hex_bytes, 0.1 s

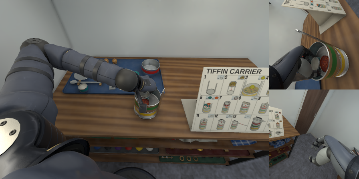R 556 221 -214, 18 94 30, 85 -30 43, 26, tips 15 26 124, 24 67 125, 6 67 125, -10 40 66, -21 39 59. L 52 447 363, -12 94 32, -91 3 -41, 34, tips 15 -13 124, 15 -80 126, 6 -44 73, -10 -40 64, -22 -39 58. Head 30 49. Camera 544, 0 75 66, 100 0 0

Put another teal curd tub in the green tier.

800800800800800800BA58008008008008008008008008008008008008008008007C77FD764800800800A5C800800800800800800800800800800800800800800800800800
